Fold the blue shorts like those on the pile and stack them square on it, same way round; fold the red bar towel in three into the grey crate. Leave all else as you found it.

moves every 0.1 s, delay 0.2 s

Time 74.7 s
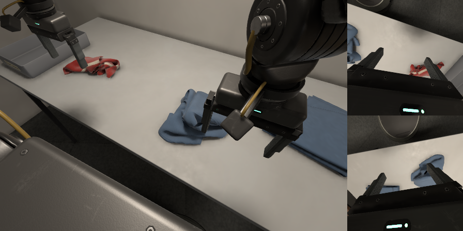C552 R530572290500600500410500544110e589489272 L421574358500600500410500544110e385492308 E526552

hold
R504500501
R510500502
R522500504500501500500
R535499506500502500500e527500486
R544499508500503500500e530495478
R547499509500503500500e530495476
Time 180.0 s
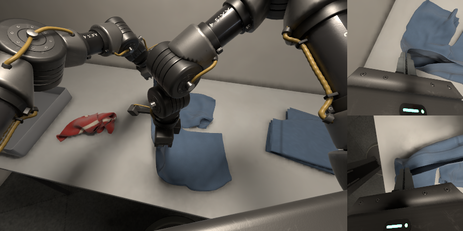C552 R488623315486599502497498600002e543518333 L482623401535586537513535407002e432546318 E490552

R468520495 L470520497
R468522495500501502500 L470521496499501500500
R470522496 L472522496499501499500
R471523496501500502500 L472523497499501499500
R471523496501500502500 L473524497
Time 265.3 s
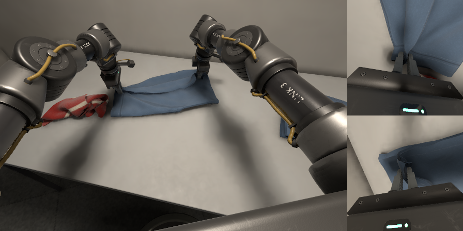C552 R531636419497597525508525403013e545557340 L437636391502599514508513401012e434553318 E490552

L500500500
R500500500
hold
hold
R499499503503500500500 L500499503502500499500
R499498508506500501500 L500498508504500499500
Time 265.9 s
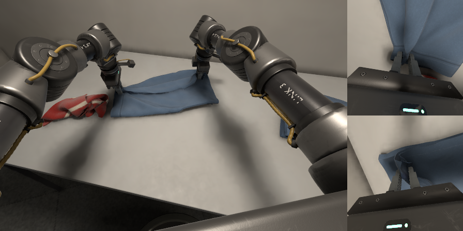C552 R531636419497597524508525403020e545557340 L438637391502599513508513401019e434553318 E490552

R499495516510499501500 L499496514507500498500
R498493523513499502500 L500494519510500498497
R497491529514500502500 L499492522510499498509
R497490530513500502500 L498490522509499499500
R498489521509500501500 L497488515506500499500
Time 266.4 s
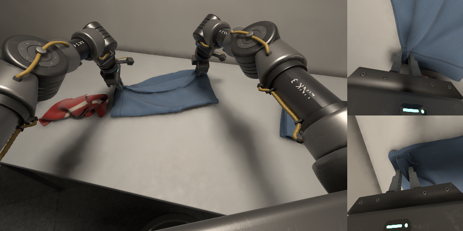C552 R530634427495592539508539408020e550555341 L437635397504597524509524403019e430552318 E490552

R500486510 L495484507
R501480500 L495479501
R502476495 L494476498
R505473491499500500500 L493473496
R505473489497500500500 L494472496
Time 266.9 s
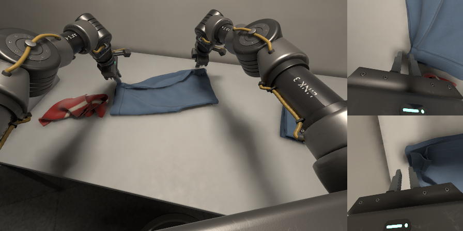C552 R530626433494587548507548413020e553551341 L435626402505595531509530405018e427547318 E490552

R505477489497500499500 L495477495
R503484490 L497485496
R501492494 L497493497
hold
hold
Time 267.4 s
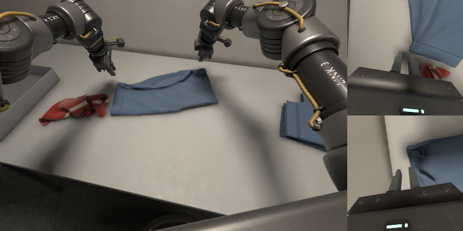C552 R532616429494589546508546411020e559542341 L433616400505595531510530405018e422539317 E490552

hold
R500500500
R498500497499500500500 L500498499
R495500493498499500500 L499497498499500501500
R488500486495498499496 L496495495498500501500e502500500
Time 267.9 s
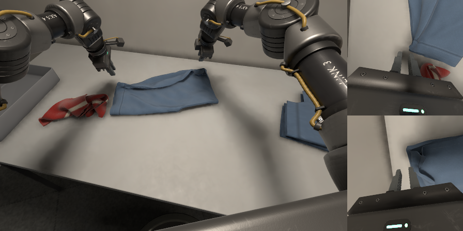C552 R532616428494589545507546411020e560541341 L433616400505595531509530405018e422539316 E490552

R481501478493498498500 L493493491496500501500e500498500
R475502472491497497492 L491491487495500501500
R473502469491497497500 L490489485494501501500
R474502470491496498500 L491489483494501501500
R475502472491496499500 L492489483494500501500
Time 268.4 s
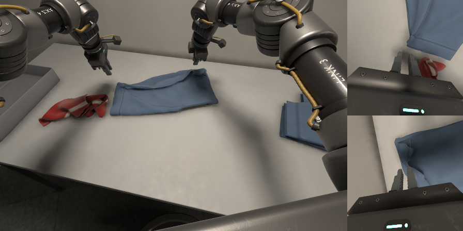C552 R522617417496594534513534407012e554539340 L430612395503597524508524403018e421536316 E490552

R478503474491497498496 L493489483495500501500
R479503476491497498500e478498496 L494490482495500501500
R480504478492497498500e479499496 L494489481495499501500
R481503481493497499500e480501496 L495490479495499500500
R483505482493497499500e480504496 L497489479495497500500
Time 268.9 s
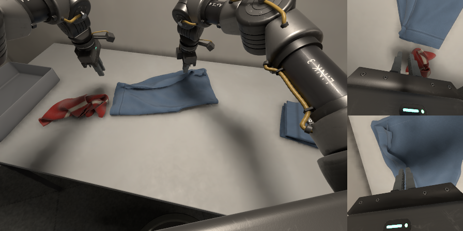C552 R511618405497598521519521404006e547538339 L426607387502599516508516402018e418530314 E490552

R484506483494497499500 L497490478495495500500
R484507484494497499500 L497489478495492500500
R485508486494498499500 L496490476495489500500
R486509486494498499500 L496490475496486500500e484485490
R487510487495497499500 L496490474496484499500e484482489
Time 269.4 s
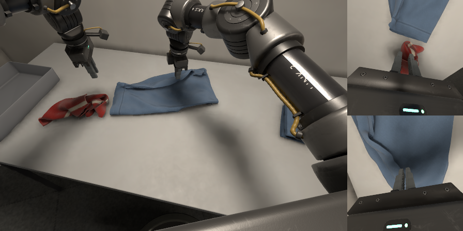C552 R503621396498600509524510403006e537539337 L424602376501600508517508402018e411524311 E490552

R489511489496497499500 L496490474496482499500e485482488
R490511491496498499500 L497490474496482500500e486485489
R492510493497499499500 L497492478497484500500e489486490
R494508496498499499500 L498495484497488500500e493489492
R498504498499499500500 L498497490498493500500
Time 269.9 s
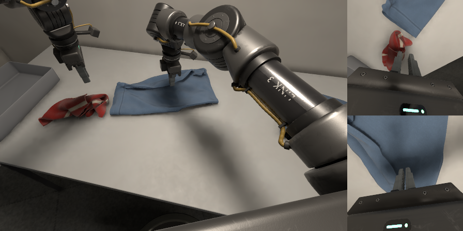C552 R496627390500600501528501404006e524547333 L422596362500600502547501412018e402515304 E490552

hold
hold
hold
R500500500
hold
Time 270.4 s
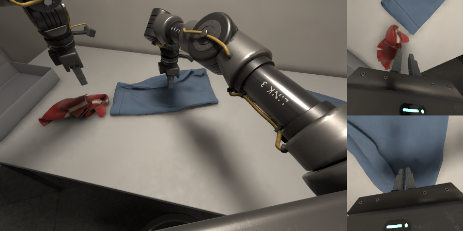C552 R496628390500600500529500404006e523548333 L422596360500600500552500415018e401513303 E490552

R501502503501500500500
R503505506502500500500
R505509511504500500500
R506512515505500501500
R507513517505500501500
R507512516505500501500
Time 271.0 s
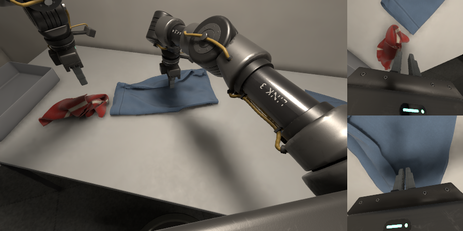C552 R497631394499600504529504404006e524550333 L422596360500600500552500415018e401513303 E490552

R504509512505500501500
R503506509
R502503505502500500500
hold
hold
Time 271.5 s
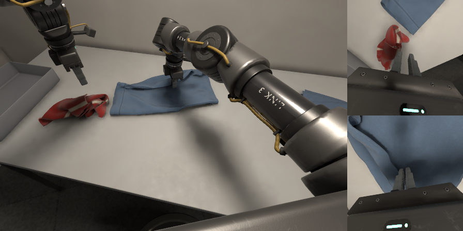C552 R500635400498599510529510405006e526554334 L422596360500600500552500415018e401513303 E490552

hold
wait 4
R500500499
R500501499
R500503500
R500504500
